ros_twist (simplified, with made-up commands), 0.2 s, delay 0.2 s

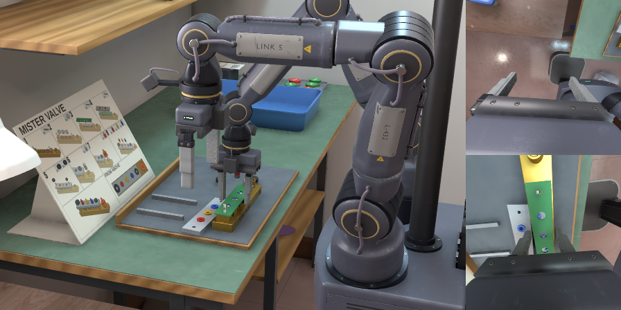R 418 -120 863, 0 1 -100, -100 0 0, 52. L 327 361 1135, 0 0 -100, 0 -100 0, 110. Base. Camera -96 1501 1630, 29 -89 -36, -95 -31 2

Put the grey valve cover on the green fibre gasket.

right_twist: {linear: {x: 0.078, y: 0.128, z: 0.110}, angular: {x: -0.03, y: 0.03, z: -0.09}}
right_gripper: {position: 0.052}
left_twist: {linear: {x: -0.002, y: -0.001, z: 0.001}, angular: {x: 0.00, y: 0.00, z: 0.00}}
left_gripper: {position: 0.110}
cmd_vel: {linear: {x: 0.000, y: 0.000}, angular: {z: 0.00}}
